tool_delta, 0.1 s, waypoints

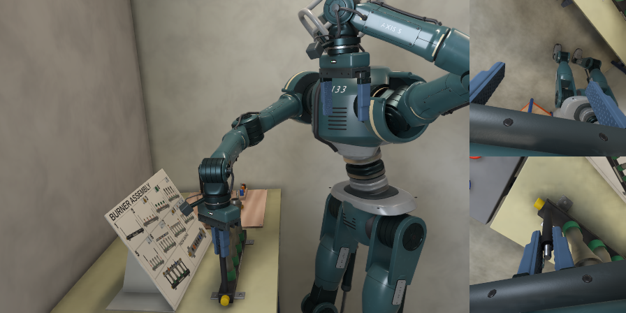R -73 477 978, -1 100 -1, -68 0 73, 15. L 222 140 894, 0 100 -1, -39 0 92, 110. Base. Camera 615, -2 24 97, 100 8 0

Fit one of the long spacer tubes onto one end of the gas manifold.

R500500500500499499512 L500500500500499500500 B500500500
